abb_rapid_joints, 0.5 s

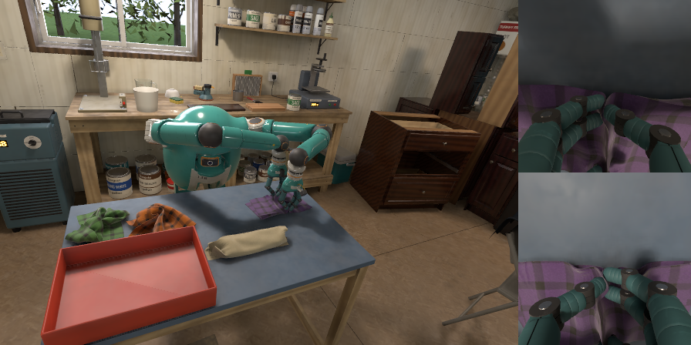R joints 142 7 -88 74 106 -79 1, 390 220 28, 7 0 -100, -7 100 0, 0, tips 0 -6 143, 12 7 145, -12 6 145. L joints 116 77 -77 108 -79 89 -30, 501 226 28, -5 0 -100, 6 -100 -1, 0, tips 0 7 143, 12 -8 145, -12 -8 145. Torso joints 322. Base. Camera 1330 -352 689, -79 40 -46, 40 91 11
T_ROB_R: MoveAbsJ [142.3,6.8,-88.5,74.3,106.5,-78.8,1.2], vmax, fine, tool0;
T_ROB_R: g_MoveTo 0.0;
T_ROB_R: Set_thumb [0.0,-6.3,142.8];
T_ROB_R: Set_index [11.5,6.6,144.5];
T_ROB_R: Set_middle [-11.5,5.7,145.5];
T_ROB_L: MoveAbsJ [116.0,76.8,-77.1,107.8,-79.2,88.5,-29.5], vmax, fine, tool0;
T_ROB_L: g_MoveTo 0.0;
T_ROB_L: Set_thumb [0.0,7.0,143.0];
T_ROB_L: Set_index [11.5,-7.6,145.0];
T_ROB_L: Set_middle [-11.5,-8.2,145.2];
Set_torso [322.1];
Set_base [0.0,0.0,0.0];

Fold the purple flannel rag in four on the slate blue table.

T_ROB_R: MoveAbsJ [144.7,7.5,-88.2,73.7,109.0,-79.7,0.2], vmax, fine, tool0;
T_ROB_R: Set_thumb [0.0,9.5,134.4];
T_ROB_R: Set_index [11.5,-5.1,139.2];
T_ROB_R: Set_middle [-11.5,-9.4,138.0];
T_ROB_L: MoveAbsJ [117.8,77.1,-76.1,107.3,-77.5,90.8,-29.6], vmax, fine, tool0;
T_ROB_L: Set_thumb [0.0,-9.7,133.9];
T_ROB_L: Set_index [11.5,6.3,138.6];
T_ROB_L: Set_middle [-11.5,6.8,138.2];
Set_torso [320.3];
Set_base [-0.1,0.0,0.0];
